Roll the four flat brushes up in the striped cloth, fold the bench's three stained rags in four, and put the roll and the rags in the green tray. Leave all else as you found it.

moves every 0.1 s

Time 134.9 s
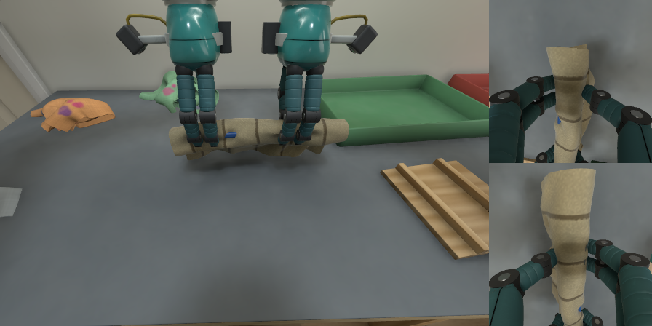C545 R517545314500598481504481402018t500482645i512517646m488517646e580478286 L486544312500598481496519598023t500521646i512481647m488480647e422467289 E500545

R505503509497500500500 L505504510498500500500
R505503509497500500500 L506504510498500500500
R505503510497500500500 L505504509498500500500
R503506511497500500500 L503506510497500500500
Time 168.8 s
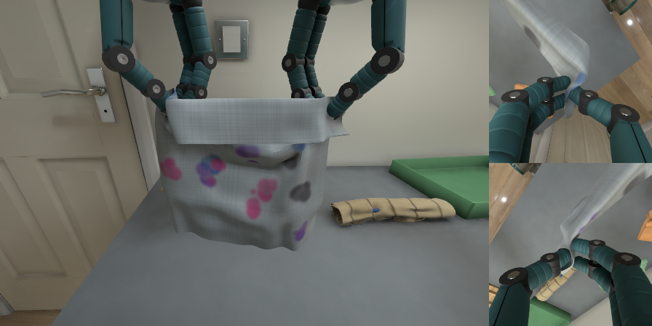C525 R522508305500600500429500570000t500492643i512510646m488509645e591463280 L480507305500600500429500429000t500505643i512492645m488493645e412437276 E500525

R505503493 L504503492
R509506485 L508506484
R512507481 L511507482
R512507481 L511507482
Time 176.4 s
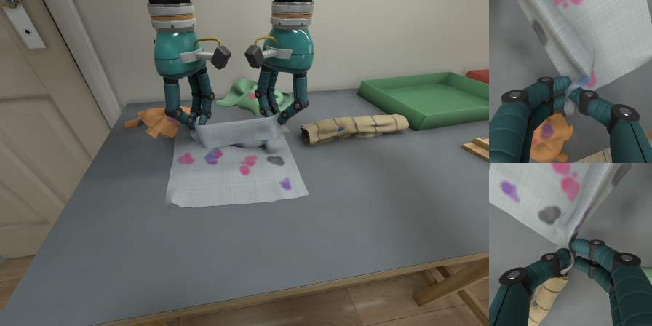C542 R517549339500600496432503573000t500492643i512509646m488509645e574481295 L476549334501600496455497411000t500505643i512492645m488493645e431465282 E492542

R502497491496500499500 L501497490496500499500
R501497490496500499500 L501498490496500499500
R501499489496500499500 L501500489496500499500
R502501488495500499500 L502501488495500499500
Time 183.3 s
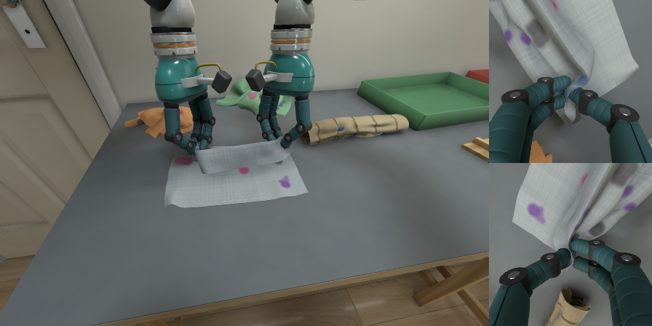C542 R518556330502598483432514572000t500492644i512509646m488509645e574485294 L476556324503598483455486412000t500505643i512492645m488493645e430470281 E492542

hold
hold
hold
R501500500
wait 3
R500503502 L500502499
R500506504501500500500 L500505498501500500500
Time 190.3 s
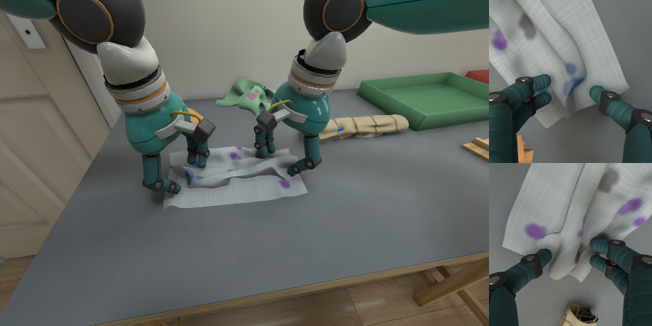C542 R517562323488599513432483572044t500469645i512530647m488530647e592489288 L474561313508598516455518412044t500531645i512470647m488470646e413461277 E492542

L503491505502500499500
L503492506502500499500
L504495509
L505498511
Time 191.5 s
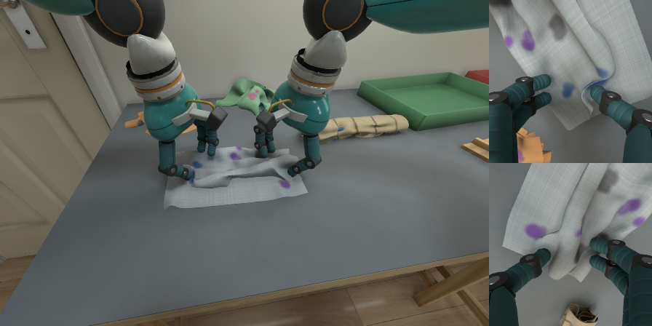C542 R517562323488599512432483572045t500468646i512530647m488530647e592489288 L477561320509598518455521413045t500532645i512470647m488470646e417463278 E492542

R501503497t500494501 L499503497
R501503495501500501500 L498502495
R502503494 L497502493
R502503494 L496501492
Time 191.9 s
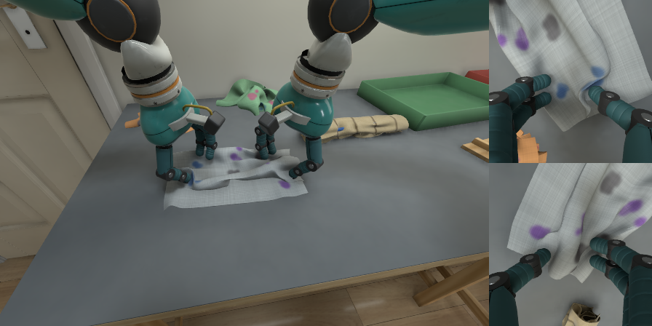C542 R517561321488598514433482572045t500468646i512530647m488530647e593489287 L477561318510598519455521413042t500530645i512470647m488470646e416463278 E492542

R501503495500500501500t500495501 L496501492t500503501
R501503494 L497501492
R501503494501500501500t500495500 L497501492
R501503494 L497501492t500504501
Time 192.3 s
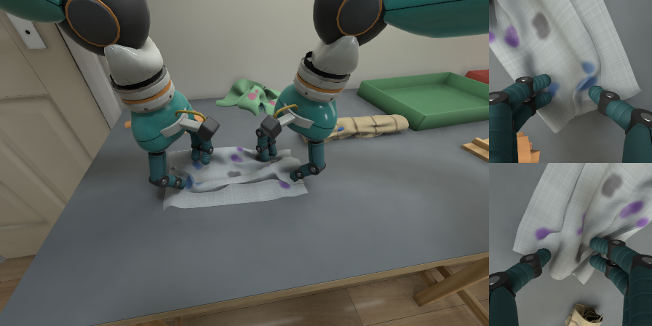C542 R517561319487598515433480571045t500468645i512530647m488530647e594490286 L475561314509598519455521413042t500530645i512470647m488470646e414462277 E492542

R501503494 L497501493
R502503495500501501500t500495501 L497501493t500505502
L498501495
L499501498
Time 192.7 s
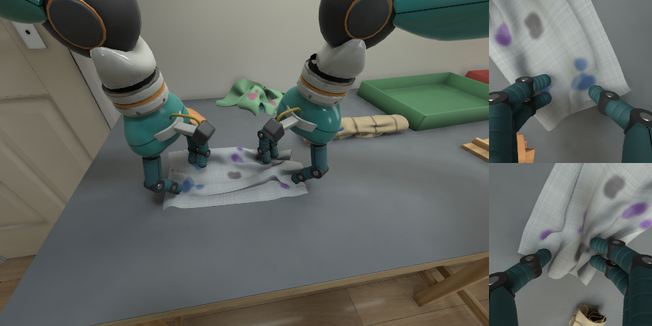C542 R518562318486598515433479572044t500469645i512530647m488530647e596490286 L474561312509598519455521413043t500530646i512470647m488470646e412461276 E492542

Lt500505501
Lt500506501
hold
R501503498500504500500 L498502497t500507501
R502503497500508500500 L497502495
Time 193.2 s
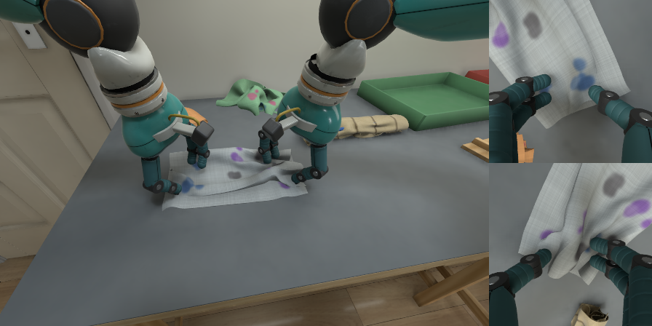C542 R518562318487598516436479574044t500469645i512530647m488530647e596490285 L474561311510598519455521413043t500530646i512470647m488470646e412461276 E492542

R503503497500509500500 L497502494t500507500
R503503497500510500500 L497502494t500507500
R503503497500510500500t500494502 L496502493
R502503497500510501500 L496502493t500506501
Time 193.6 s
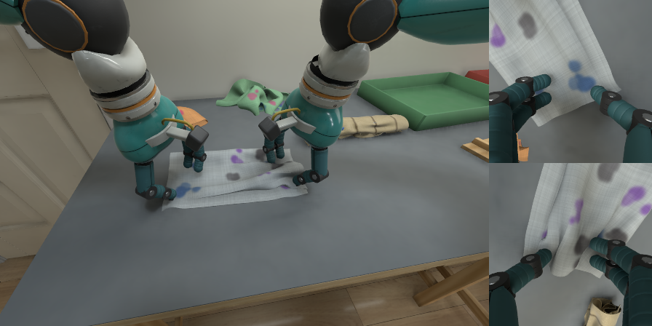C542 R519561317489598518448479582044t500470645i512530647m488530647e596491285 L473561309510598519455521413045t500532645i512470647m488470646e410461275 E492542

R502503497499510501500 L497502494e498497499
R503503497499510500500 L497502494
R503503497500510500500 L497502494
R502503497500509500500e500501500 L496502494
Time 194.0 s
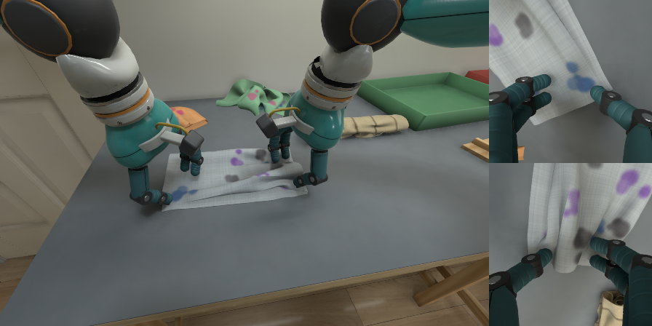C542 R521561317491598519460479589043t500470645i512530647m488530647e596492284 L472561307510598519455521413045t500532645i512470647m488470646e409460275 E492542

Rt500493501
R501503498500502500500t500492501
hold
hold
Rt500492501
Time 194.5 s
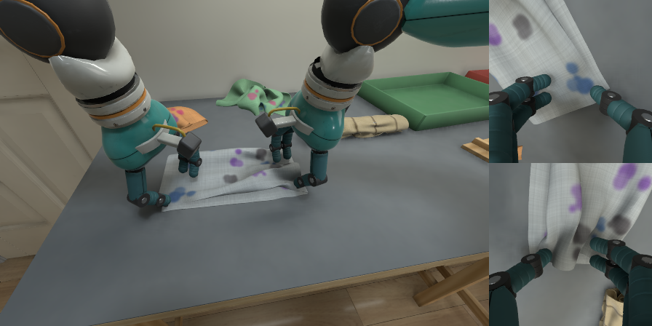C542 R521561317492598520463479591044t500470645i512530647m488530647e596492284 L471561306510598518455521413045t500532645i512470647m488470646e409460275 E492542

R500504499498500499500t500492501
R500504500495501498500
R501505500493501497500 Lt500505501
R501505500492501497500t500492501
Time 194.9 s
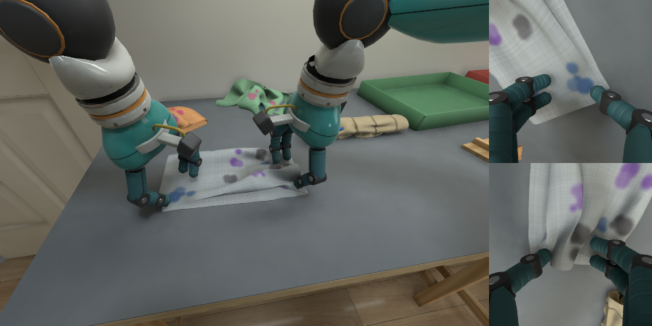C542 R521562317494599514464485592044t500469645i512530647m488530647e594492286 L471561306510598518455521413045t500532645i512470647m488470646e409460275 E492542

R501505501492502497500
R500505501492502496500
R500505501494501497500t500490501i500502500m500502500
R500504501
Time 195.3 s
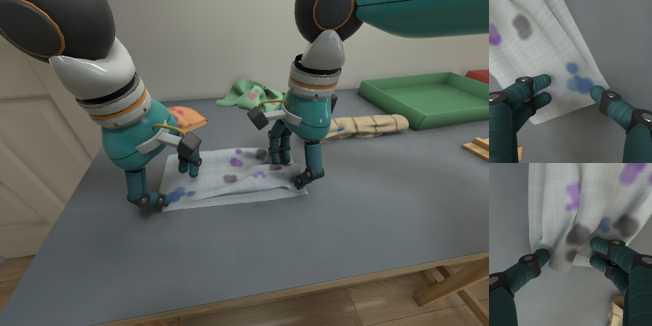C542 R521563317499600503466497594047t500467645i512530647m488531647e590492288 L471561306510598518455521413045t500532645i512470647m488470646e409460275 E492542

R500503501499501500500t500489501i500505500m500504500
R500503501i500504500
R500503502t500489500i500505500m500505500
R500503502t500490500
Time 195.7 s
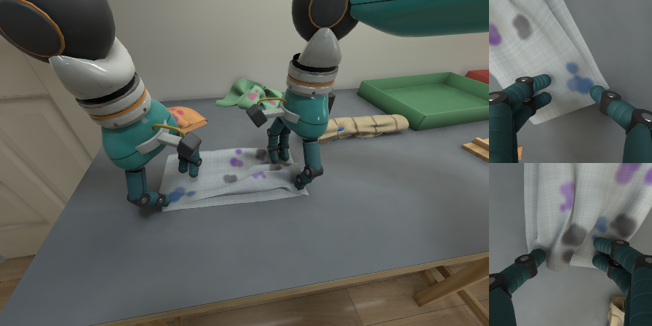C542 R520563318499600502467498594056t500461646i512535647m488534647e589492288 L471561306510598518455521413045t500532645i512470647m488470646e409460275 E492542

R500502501t500489500i500505500m500505500
R500502501500501500500
R500502502t500491500i500505500m500505500
R499502503t500494500
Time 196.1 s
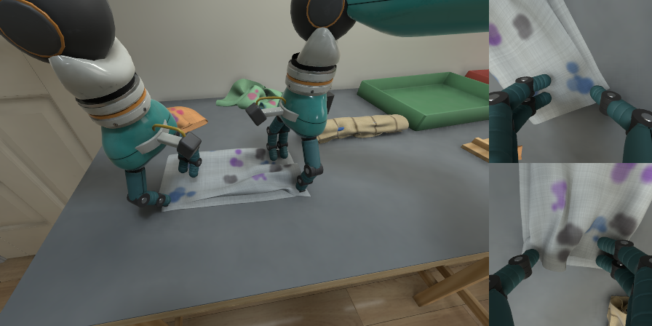C542 R520563319499600501468498595068t500454645i512539647m488538647e588492288 L471561306510598518455521413045t500532645i512470647m488470646e409460275 E492542

R499502503501500500500t500493500i500505500m500505500
R499502502t500495500m500504500
R499502502t500495500i500505500m500507500
R499502503500501500500m500504500
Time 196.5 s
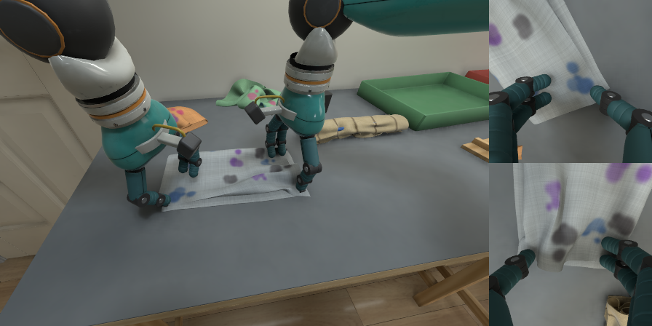C542 R520563320499600502468498595077t500449645i512544647m488543647e587492288 L471561306510598518455521413045t500532645i512470647m488470646e409460275 E492542

Rt500498500
Ri500501500
R500501500501500500500t500501500
Rt500502500m500501500
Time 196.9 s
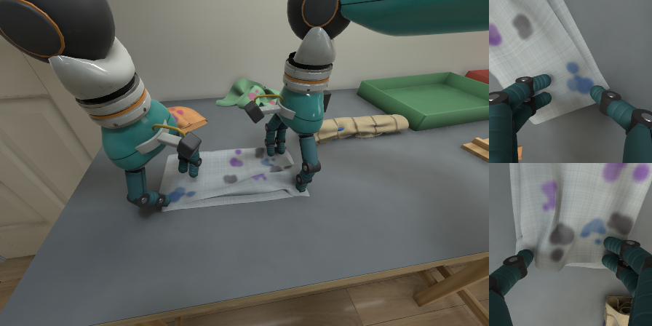C542 R520563321499600502469498595081t500448645i512546647m488545647e587492288 L471561306510598518455521413045t500532645i512470647m488470646e409460275 E492542

Rt500503500
Rt500504500 L499501499t500505501
R500497501t500504500i500498500m500498500 L499497499
R500490501t500508501i500496500m500495500 L499491500t500504501
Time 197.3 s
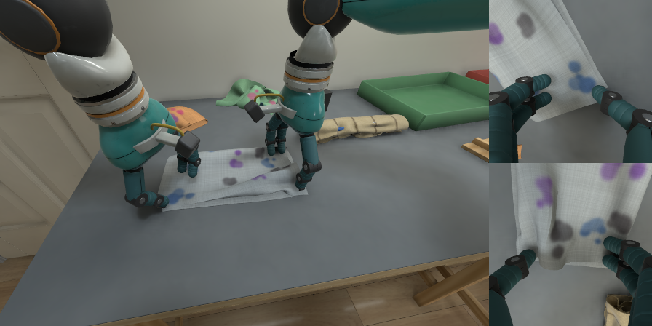C542 R520562321499600502469498595077t500451645i512545647m488545647e587491288 L471560306509598518455520413048t500535646i512470647m488470646e408459275 E492542

R499486501t500510500i500493500m500492500 L500486501
R499486500t500502500i500498500m500498500 L501485500t500497500
R499491499500494500500t500507500i500491500m500492500 L496488503499498500500t500496499
R499496500500487500500i500495500m500495500 L490491507498497501500
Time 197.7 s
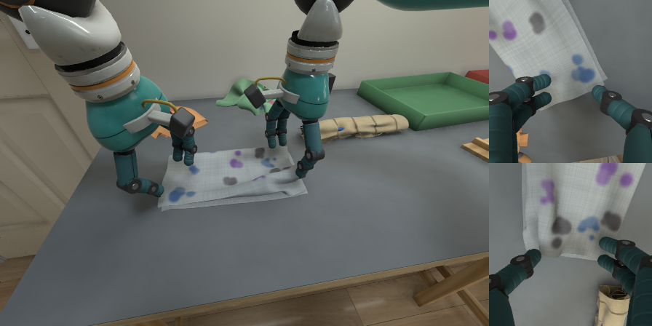C542 R520557321499600502463497593064t500458646i512539647m488539647e588489289 L470554307509598518457520412046t500533646i512470647m488470646e407455274 E492542

R499498500500484500500t500510500i500495500 L487492509498497501500
R499498501500484501500t500505500i500495500m500495500 L487492510498497501500
R499499500500483501500t500505500 L488492509497497500500
R499499500500483500500t500506499i500494499m500494499 L487492509497497500500
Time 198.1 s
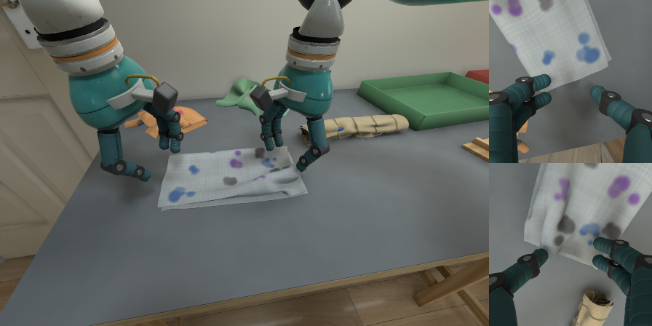C542 R519556321497600502441497581051t500465646i512533647m488533647e588488289 L464550311507599515461516409045t500532645i512470647m488470646e405453272 E492542

R499499500501484500500t500502500i500498500m500498500 L487492509498497501500
R499499500501484500500e501494502 L487492509498497501500
R499499500500483500500 L487492509497497501500
R498498500500483501500 L486492509497497501500
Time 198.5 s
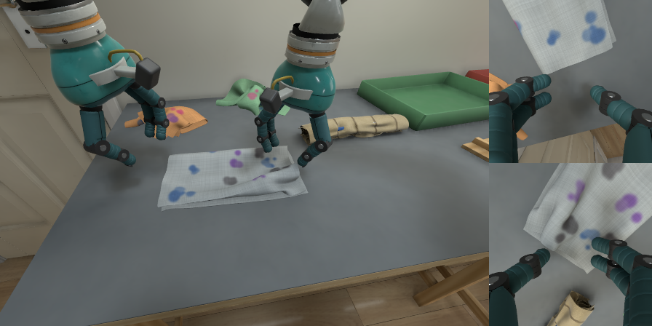C542 R519555321497600502422496563048t500467646i512532647m488532647e588485290 L458546315505599511465512407045t500532645i512470647m488470646e403451271 E492542

R499498500500484501500 L487492509498497501500
R499499500500484500500 L487493509498497501500
R499499500500484500500 L488492509498497501500
R499499500500483501500 L487492509497497501500
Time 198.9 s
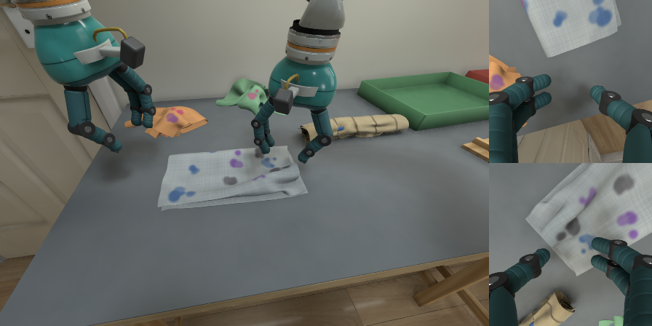C542 R518554321495600501409495542048t500467646i512532647m488532647e588484290 L453543319504600508469509405045t500532645i512470647m488470646e401450270 E492542

R499499500500483501500 L487492509497497501500
R499499500500484500500 L487492509498497501500
R499498500501484500500 L487492509498497501500
R499498501501483501500 L487492509498497501500
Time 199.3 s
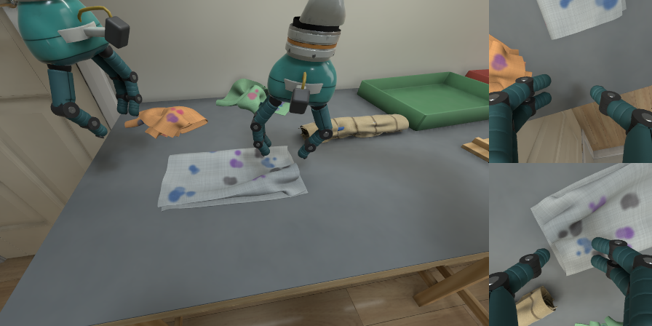C542 R518553321494600501402494518048t500467646i512532647m488532647e589483291 L447539323502600505473505404045t500532645i512470647m488470646e401449269 E492542

R499498501500483501500 L487492509498497501500
R499498500500484500500 L487492509497496501500
R498499500500484500500 L487492509497497501500
R498499500500484500500 L488493509498497501500e504497501
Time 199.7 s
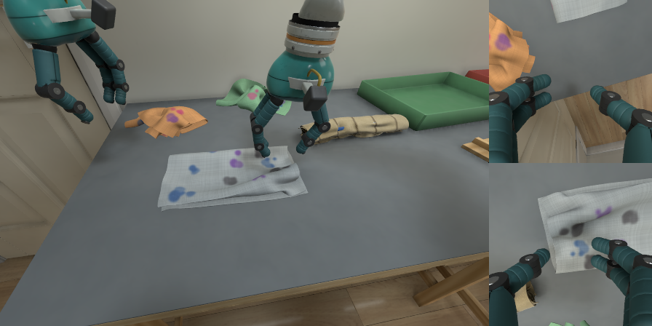C542 R517553321493600499401493492048t500467646i512532647m488532647e588483291 L441536327501600501478501402045t500532645i512470647m488470646e401449269 E492542

R499499500501489500500 L492495506
hold
hold
hold
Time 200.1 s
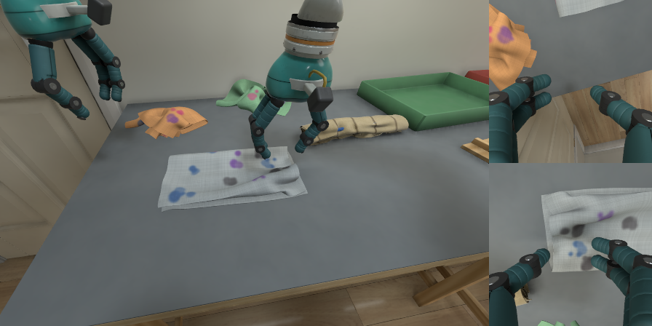C542 R517553321493600499401493486048t500467646i512532647m488532647e588482291 L440535328500600500479500402045t500532645i512470647m488470646e402449269 E492542

R500504501t500503500i500497500m500497500
R500509501
R500512500500500499500t500510498i500492499m500492499
R500511500t500503499i500497499m500497499
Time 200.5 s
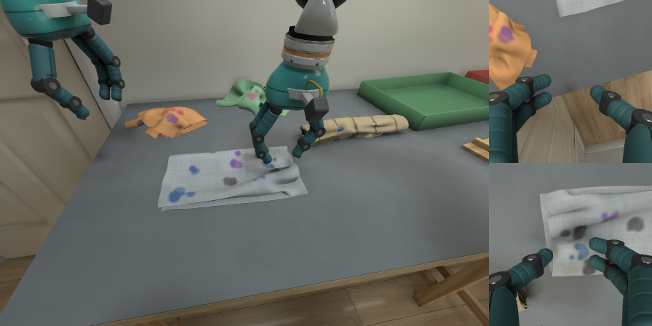C542 R517557321494600499401494486038t500473645i512528646m488527646e587484291 L440535328500600501479501402045t500532645i512470647m488470646e402448269 E492542

R500511501500500499500t500510497i500492498m500492498
R500511501t500497501i500501500m500502500
R500509501500500499500i500502501m500502501
R500507500
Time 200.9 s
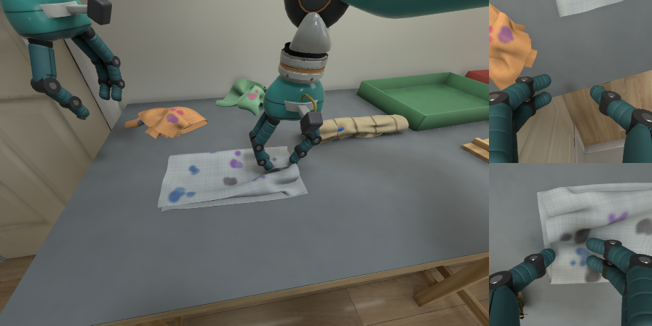C542 R517561322496600499401496486037t500473645i512527646m488527646e586486291 L440535328500600501479501402045t500532645i512470647m488470646e402448269 E492542

R500506500
R500506500
R500507500
R500506500
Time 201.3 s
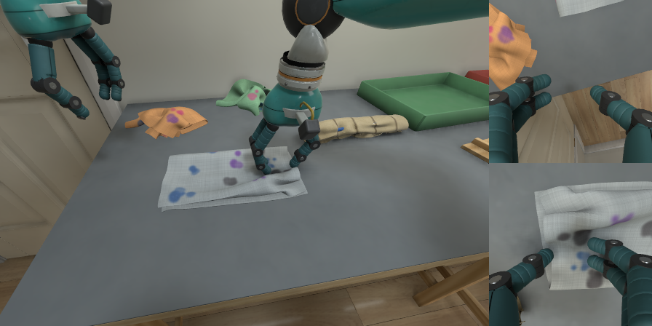C542 R517563322496600499401496486039t500471645i512528647m488528647e585488291 L440535328500600501479501402045t500532645i512470647m488470646e402448269 E492542

R500505500
hold
hold
Rt500499501
Ri500499500m500499500
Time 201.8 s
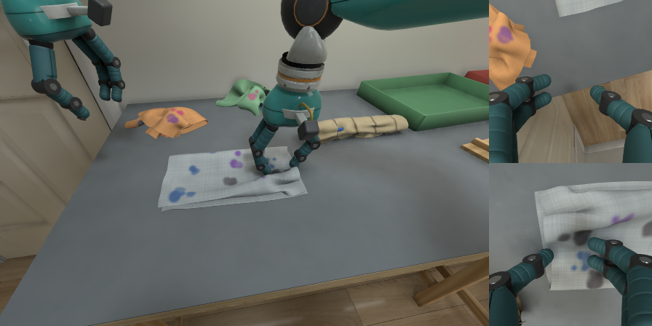C542 R517563322497600500401497486039t500472645i512528647m488528647e585488291 L440535328500600500479500402045t500532645i512470647m488470646e402449270 E492542

R499504500t500503499i500496499m500496499
R498504499t500508498i500493498m500493498
R497504499500500502500t500515496i500488497m500488497e501500501
R496504499t500520494i500486496m500487496
R496503499499500503500t500520494i500488497m500488497
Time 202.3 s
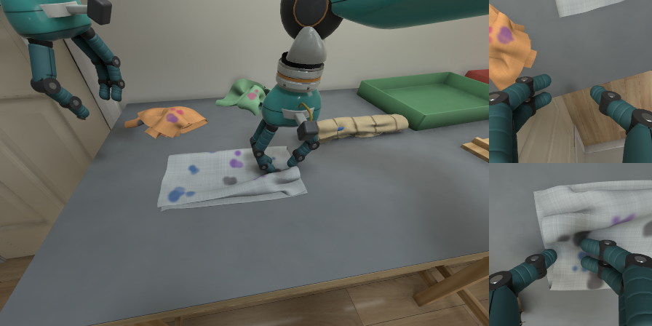C542 R517563322496600500401496486021t500479643i512517644m488517644e584487291 L440535328500600500479500402045t500532645i512470647m488470646e401448270 E492542

R495502499t500514496i500492498
R497500500t500503501i500497501m500497501
R498501499t500498503m500500502 L500500500
R498501499500500501500t500495503i500503502m500503502
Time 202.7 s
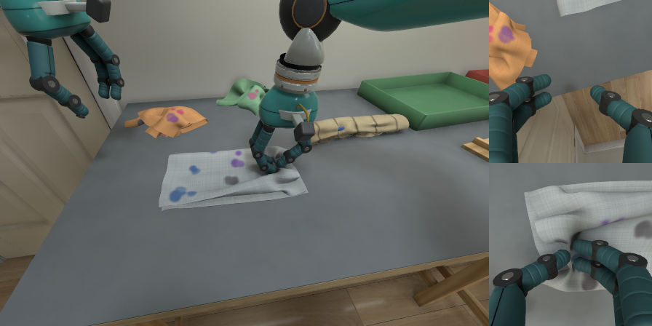C542 R515564322494600499401494486003t500491640i512511643m488510643e584488291 L440534328500600501479501402045t500532645i512470647m488470646e401448270 E492542

R498501499t500491504i500507503m500507503
R498502499t500488504i500510503m500510503
R498502499499500501500t500489504m500508502
R498503499t500489505i500507502
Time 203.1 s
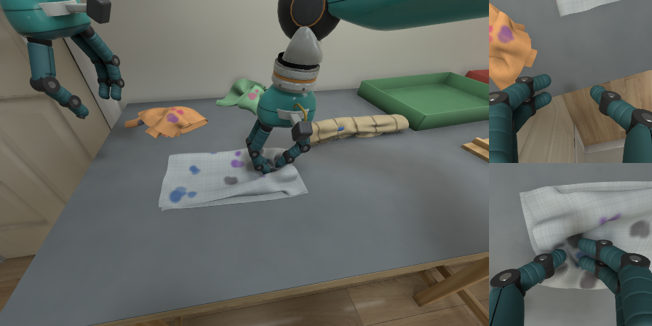C542 R514563322492600499401492486015t500486642i512518646m488518646e584488291 L440535328500600501479501402045t500532645i512470647m488470646e401448270 E492542

R499503499t500490504i500503501m500501501
R499504499500500501500t500490504i500500501
R500505499t500490504i500498500
Rt500490504
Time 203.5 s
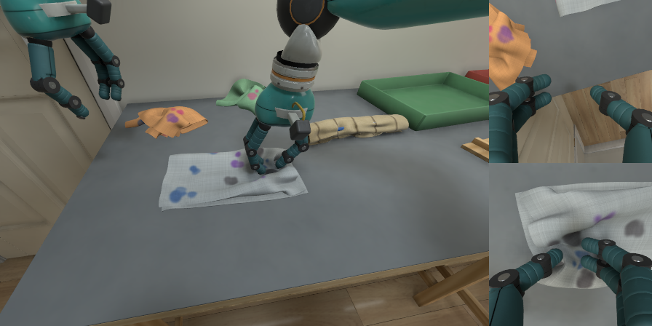C542 R513563322491600499401491486020t500482644i512520647m488519647e584488291 L440535328500600501479501402045t500532645i512470647m488470646e401448270 E492542

Rt500490504
Rt500490504
hold
Rt500490503
R502505500500500499500t500489503
R502503500500500497500
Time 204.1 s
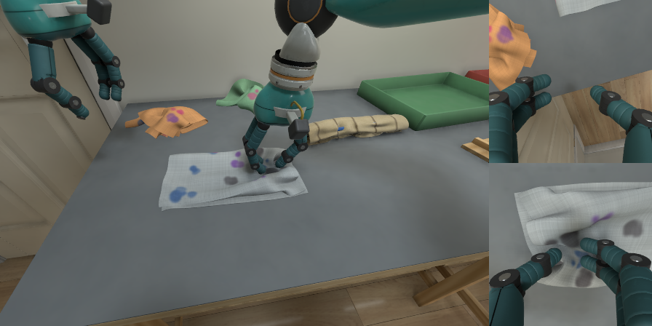C542 R512562321493600499401493486021t500481645i512519647m488519647e583488291 L440535328500600500479500402045t500532645i512470647m488470646e401448270 E492542

R502501500500500496500t500489503
R503500500500500497500t500487502i500503499m500503499
R503500500t500489501
R504500500t500491500i500503500m500503500
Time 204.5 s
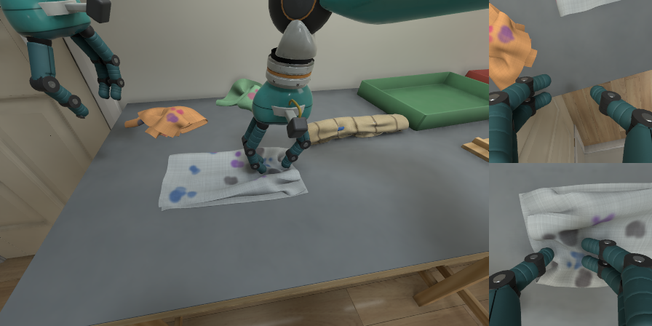C542 R513562321496600499401496486034t500470647i512521646m488521646e582487292 L440534328500600501479501402045t500532645i512470647m488470646e401448270 E492542

Rt500493499i500504500m500504500
R502500500t500493499i500506500m500506500
R502500500t500495499i500505500m500505500
R502500501500500501500t500498499i500506500m500506500
